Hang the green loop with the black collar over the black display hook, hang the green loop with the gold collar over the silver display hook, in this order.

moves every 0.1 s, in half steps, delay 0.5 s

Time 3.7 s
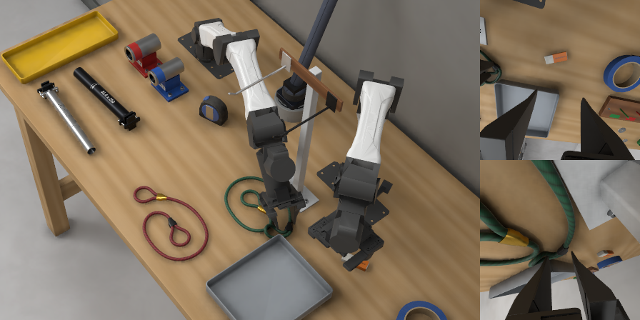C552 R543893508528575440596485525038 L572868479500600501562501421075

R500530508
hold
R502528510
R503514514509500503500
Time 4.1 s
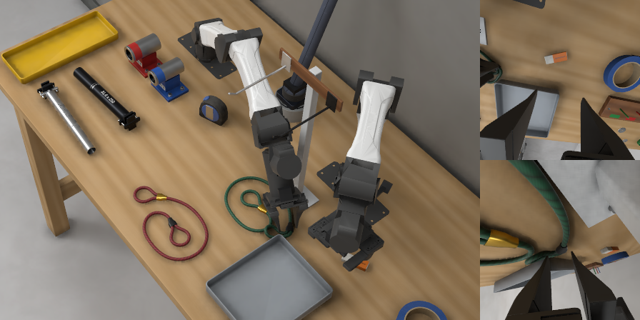C552 R544893506523572435597487519038 L572868479500600501562501421075

R505502518
R505506521
R505514518
R503522514
R502532513506500500500
R502532513
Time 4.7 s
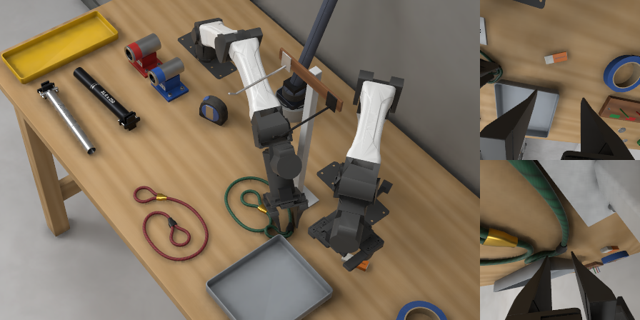C552 R545893507523572435597487519038 L572868479500600501562501421075

hold
hold
hold
R500502517510498501500
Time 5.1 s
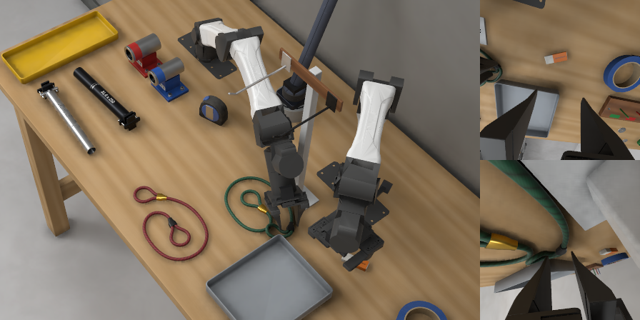C552 R545893507522573435597487519038 L572868479500600501562501421075

R502474513510494501500
R506460514
R509458508
R502478504
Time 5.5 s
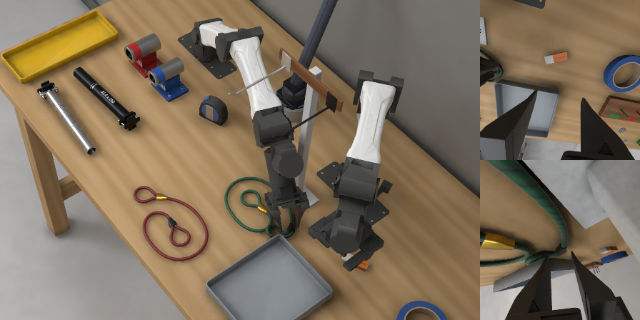C552 R545893507523572434597487519038 L572868479500600501562501421075

R502508504
R502536504
R499554504
R502556504
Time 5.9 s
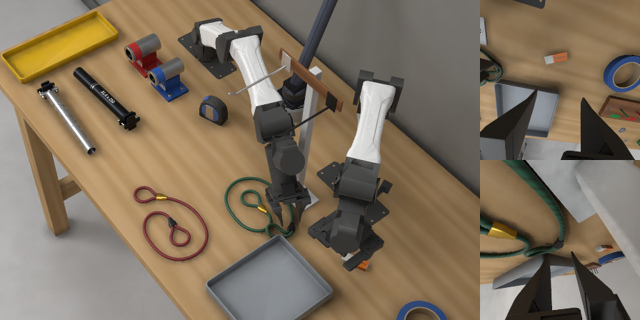C552 R546889509524574437597487521038 L572868479500600501562501421075

R504544501
R504532501500498500500
hold
R493534516
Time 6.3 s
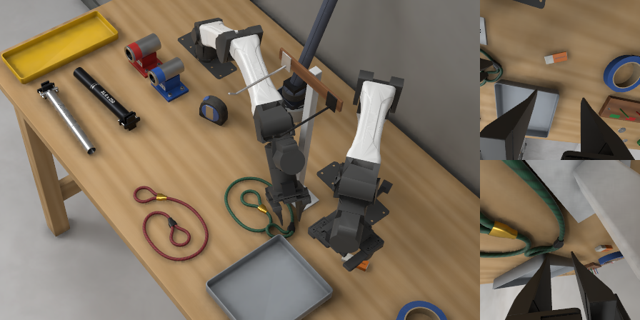C552 R545891509523575438597487520038 L572868479500600501562501421075

hold
hold
R495550520513498504495
R493562521514500505500
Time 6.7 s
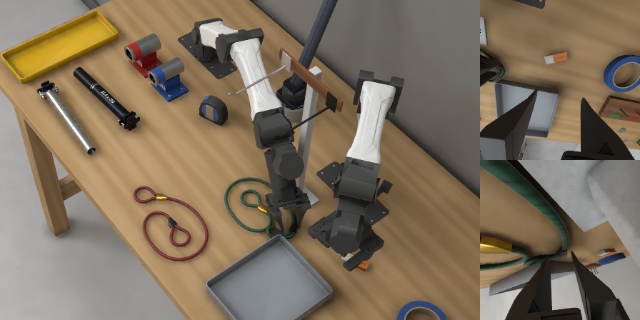C552 R546894507524572435597486521038 L572868479500600501562501421075

R498564523
R491560521516500504500
hold
hold
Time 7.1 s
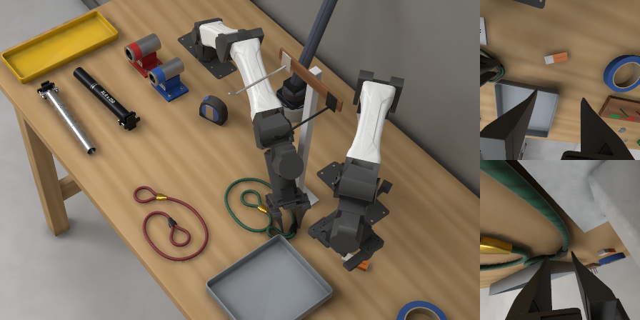C552 R546894507524572435597486521038 L572868479500600501562501421075

hold
R495560523
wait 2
R492560523514500505480
hold
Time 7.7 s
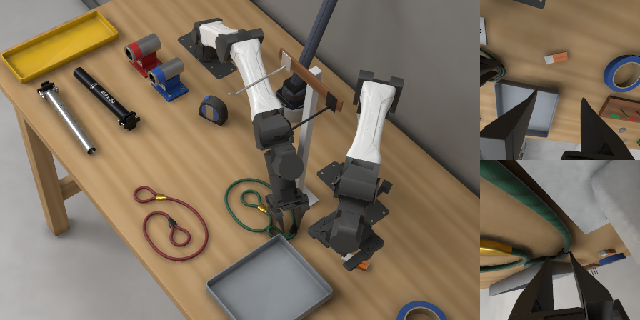C552 R546895507524572435597487521033 L572868479500600501562501421075

R491560521
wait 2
R495558523516500504495
hold
R495558523
hold
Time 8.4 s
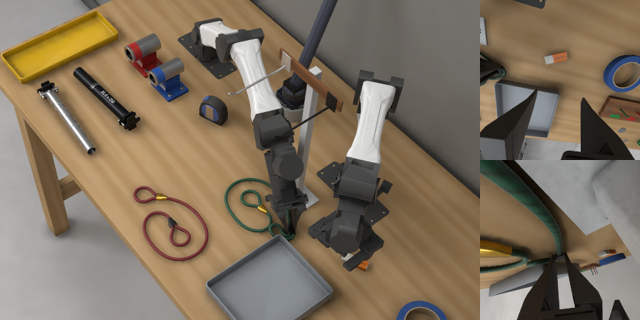C552 R546895507524572434597487521017 L572868479500600501562501421075

R495554523
R496532518513498504500
R499506516510500504500
R499470507506500503500
R491440497500500503500
R494430489493496504500
R498450487
hold
R497494497499498501500
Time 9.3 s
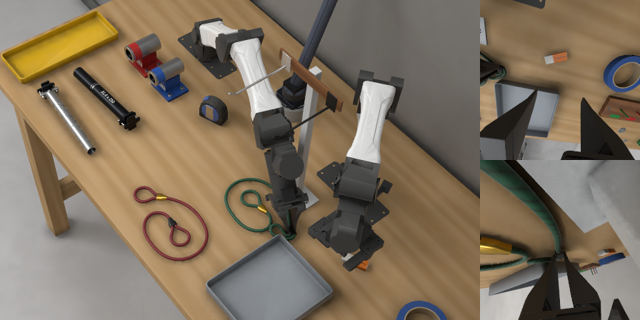C552 R546893507525571435597486522012 L572868479500600501562501421075

R500502500500500500500
R500504500
hold
hold
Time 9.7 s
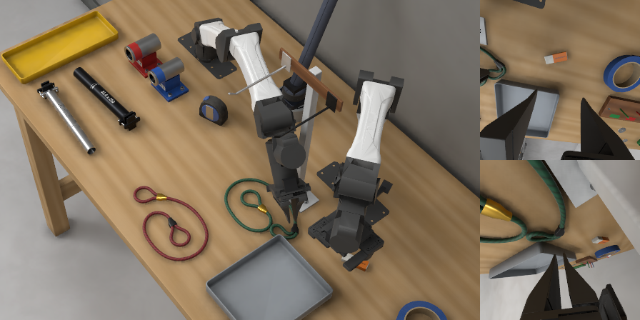C552 R545884506524571433597489523012 L572868479500600501562501421075

hold
R503528514509490503518
R508552527516480504500
R509570537521474504500
R512576539521474504500
R508568532518480504500
R499558521516488504500
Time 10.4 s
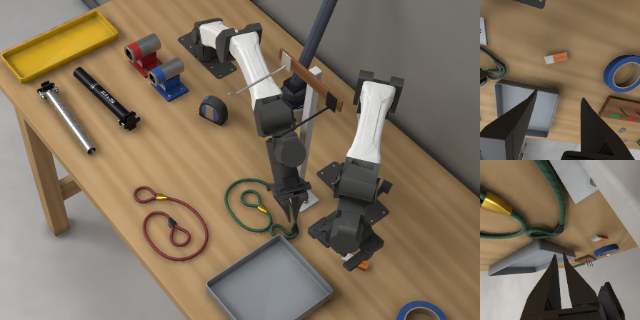C552 R545883506524571433597489524013 L572868479500600501562501421075

R496546513
R497538509509498503500
R495540509
hold
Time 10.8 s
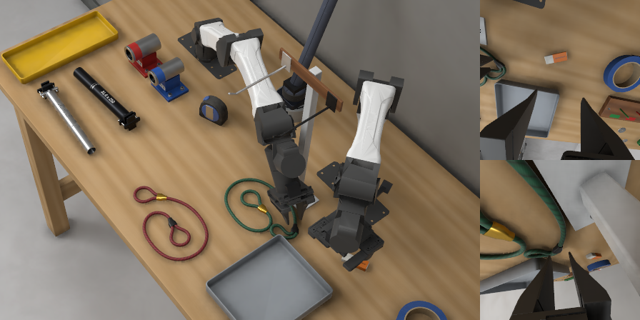C552 R548892511532577445592488536030 L572868479500600501562501421075

hold
R496546510510500504484
R496550510
R492550509511500503500
R496548513
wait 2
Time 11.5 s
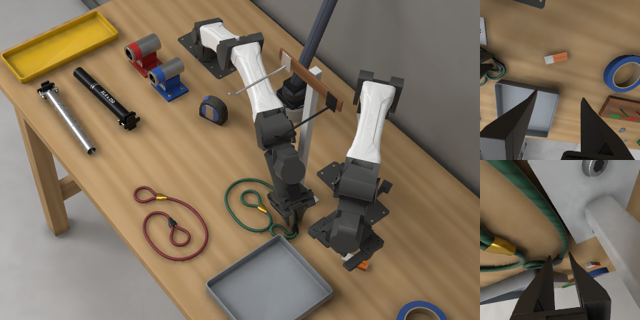C552 R548895512533579448591487538030 L572868479500600501562501421075

hold
hold
R498550514511498503486
hold
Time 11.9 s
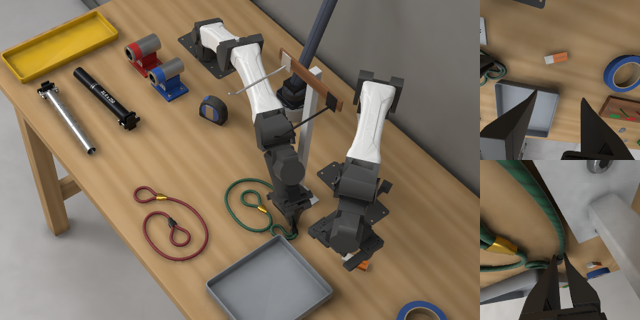C552 R547896512532579448592487538014 L572868479500600501562501421075

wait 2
R499536510507500501500
R500512503496500499500
R498484493489500497500
R491450486484500496500
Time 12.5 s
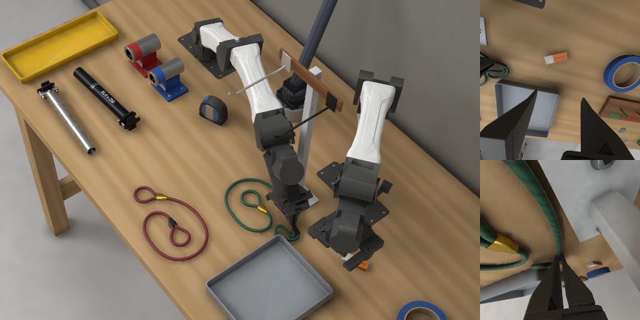C552 R547896512532579448592488538006 L572868479500600501562501421075

R488414483482500496500
R473388485477504495500
R449380490476510496500
R424388496479516499500
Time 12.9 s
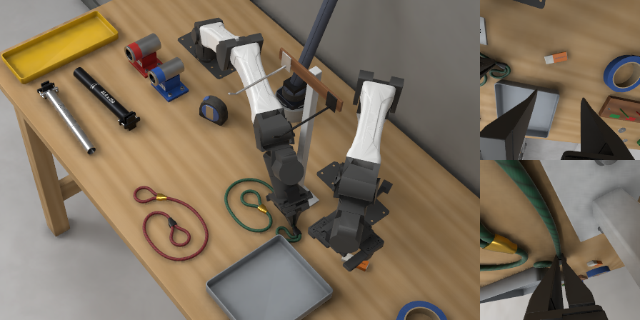C552 R547895511533577445592488538006 L572868479500600501562501421075

R400412498483522503500
R387442497489528506500
R382472488492532509500
R385492473496532507500
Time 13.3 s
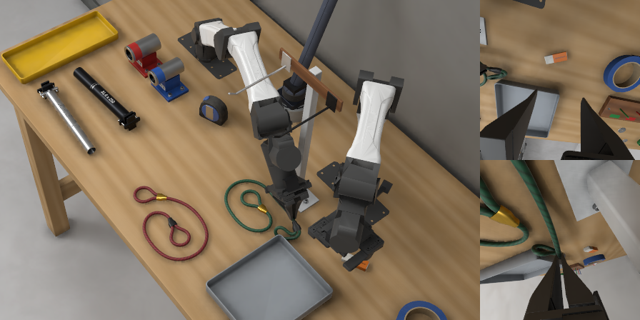C552 R545884509534571438592490538006 L572868479500600501562501421075

R397506463497528506500
R414514460500520503500
R438514466501514501500
R463512478
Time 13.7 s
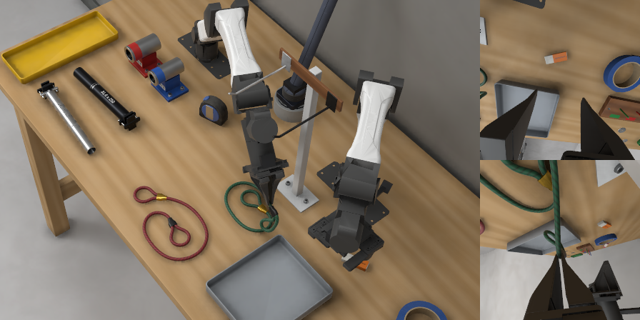C552 R528870508523565428596495526006 L572868479500600501562501421075

hold
hold
hold
hold
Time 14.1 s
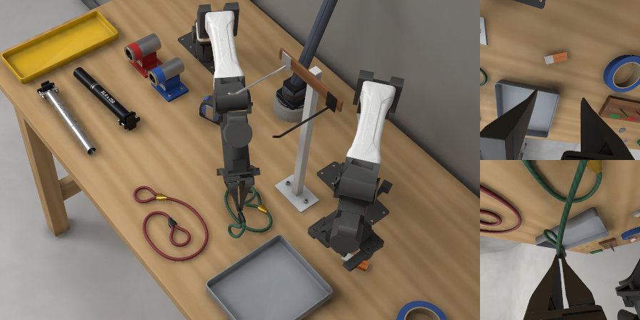C552 R512871503510566425599498512006 L572868479500600501562501421075

hold
hold
hold
hold
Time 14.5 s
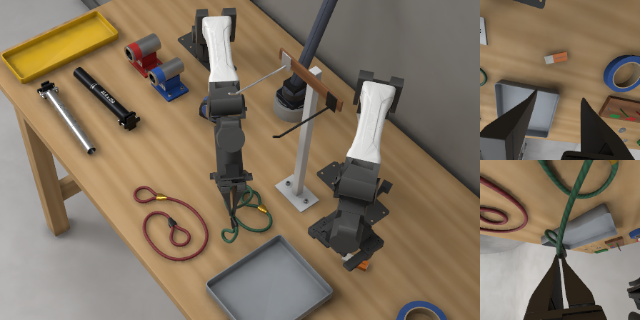C552 R509872501509566425599498510006 L572868479500600501562501421075

hold
hold
R495528490501500501500
R495552485506496503500
